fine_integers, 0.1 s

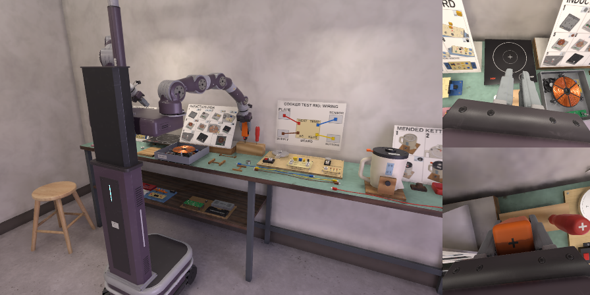R 691 -321 171, 38 1 -93, 3 -100 0, 46. L 449 342 331, 70 -15 -70, -20 -98 1, 16. Base. Camera -943 -964 575, 85 43 -29, 45 -89 -1
69051,-32101,17135,-30784,-414,-5997,4623,44949,34241,33112,28114,-2729,11717,1585,0,0,0

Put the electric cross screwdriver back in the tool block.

69079,-32017,17218,-30786,-413,-5980,6823,44958,34241,33109,28115,-2728,11710,1585,-13,9,0
